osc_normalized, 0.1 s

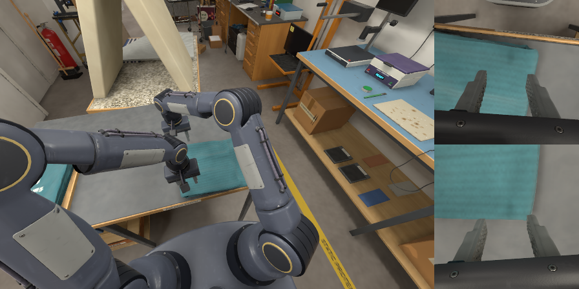R 559 15 918, -1 -7 -100, -1 100 -7, 48. L 341 18 917, 0 -7 -100, -1 100 -7, 47. Base. Head -15 52. Camera 46 -19 1510, 59 -16 -79, -26 -97 0

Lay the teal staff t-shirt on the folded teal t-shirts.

[0.000, 0.100, -0.023, 0.000, 0.000, 0.000, 0.12, 0.000, 0.101, -0.021, 0.000, 0.000, 0.000, 0.14, 0.000, 0.000, 0.000, 0.000, 0.000]
